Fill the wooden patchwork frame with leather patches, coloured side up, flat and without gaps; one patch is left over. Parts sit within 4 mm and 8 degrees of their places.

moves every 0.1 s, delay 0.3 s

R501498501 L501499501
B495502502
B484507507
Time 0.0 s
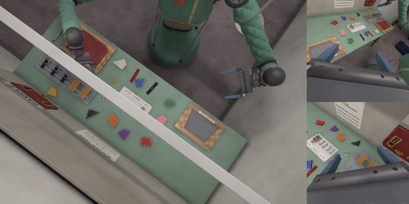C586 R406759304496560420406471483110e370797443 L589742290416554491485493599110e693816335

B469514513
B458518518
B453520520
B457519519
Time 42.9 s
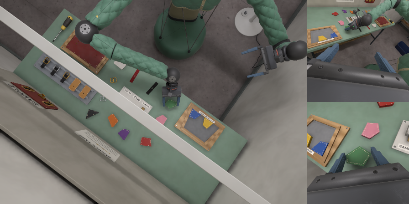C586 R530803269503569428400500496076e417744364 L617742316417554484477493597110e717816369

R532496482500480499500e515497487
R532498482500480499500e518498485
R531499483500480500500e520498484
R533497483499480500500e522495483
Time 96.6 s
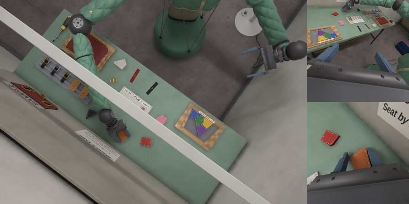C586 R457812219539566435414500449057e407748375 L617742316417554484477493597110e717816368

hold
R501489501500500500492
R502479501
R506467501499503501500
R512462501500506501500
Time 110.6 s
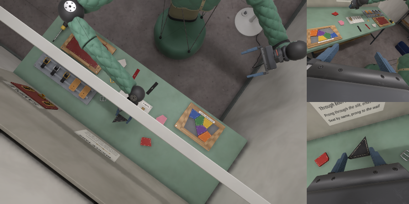C586 R455792250455567441421500561067e407722378 L617742316417554484477493597110e717816368

R551498492500510500500e549504459
R551499492500510500500e552505460
R551498491500510500500e552508463
R552498491500510500500e555508465
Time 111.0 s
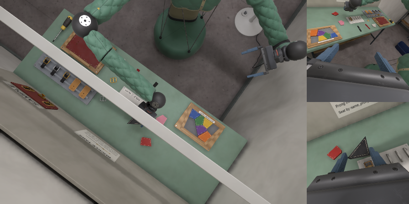C586 R480792245446567449432500573067e425721361 L617742316417554484477493597110e717816368

R551499492499510500500e555511468
R553498492499510500500e559511469
R551498492500510500500e560512472
R552498491500510500500e563514474
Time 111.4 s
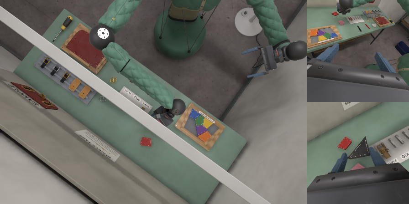C586 R499792241440567457442499581067e445722346 L617742316417554484477493597110e717816368

R551499492499510500500e564515477
R551498492499510500500
R551498492500510500500
R551500492500510499500e575507487
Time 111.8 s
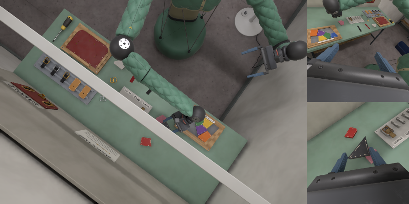C586 R524792236433567468456499590067e468725335 L617742316417554484477493597110e717816368

R552503492499509500500e578508491
R548505492499508500500e575520493
R541517494500507500500e567531497
R528523495499505500500
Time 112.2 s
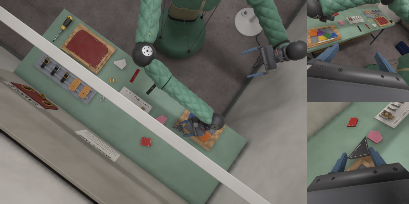C586 R547793232429567479471499596067e494728329 L617742316417554484477493597110e717816368

R518523498
R509517500
R503508501
hold
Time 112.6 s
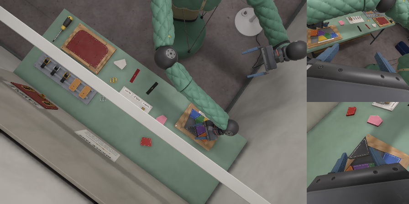C586 R564799229427567486481500598067e518734327 L617742316417554485477493597110e717816367

hold
hold
hold
hold
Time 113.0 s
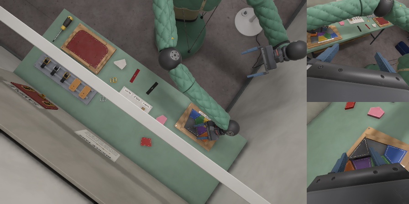C586 R567804228427567486481500598067e522738327 L617742316417554484477493597110e717816368

R498498502
R496498502
R496499502
hold
hold
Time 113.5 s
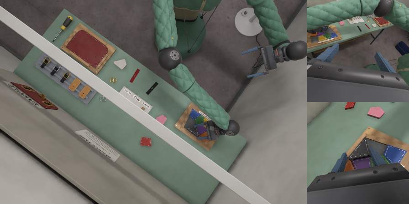C586 R567804228427567486481500598067e522738327 L617742316417554484477493597110e717816368

hold
R499501502
R499504502
R499506502
R499505501
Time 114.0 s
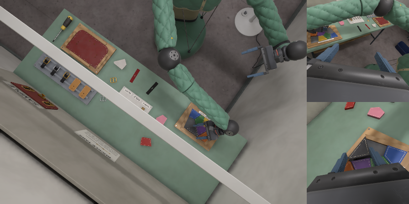C586 R566804229427567486481500598067e521738327 L617742316417554484477493597110e717816368

R499505501
R499506501
R501504500
R502500498
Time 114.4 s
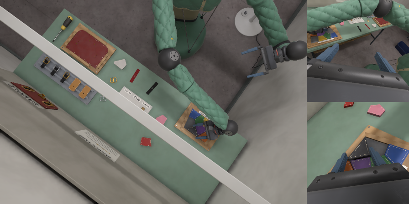C586 R566807229427567486481500598067e521740327 L617742316417554484477493597110e717816368

R502498498
R500499500500500499510
R499499501500500499506
R499498501500500500500
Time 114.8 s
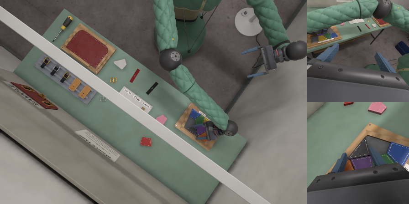C586 R567808228427567486481500598067e523741327 L617742316417554484477493597110e717816368

hold
hold
hold
R498489502500500500515
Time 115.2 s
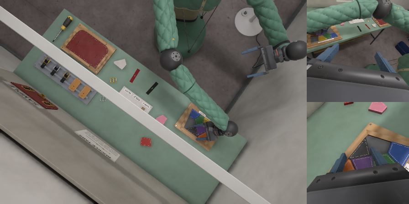C586 R567809227427567486481500598073e523742327 L617742316417554484477493597110e717816368

R496480501500498500500
R488472499500494500500
R479471497500489500500
R469476493500485500500
